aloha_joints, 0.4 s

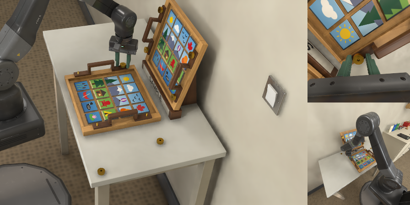R joints -10 46 86 0 48 141, 573 27 868, 0 0 -100, -76 65 0, 33. Torso joints 455. Base. Camera -175 -1270 2019, 43 60 -67, 85 -52 8
[-0.180, 0.807, 1.503, 0.000, 0.830, 2.461, 0.30, 0.455, 0.000, 0.000, 0.000]

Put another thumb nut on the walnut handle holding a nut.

[-0.183, 0.784, 1.495, 0.000, 0.860, 2.459, 0.30, 0.455, 0.000, 0.000, 0.000]
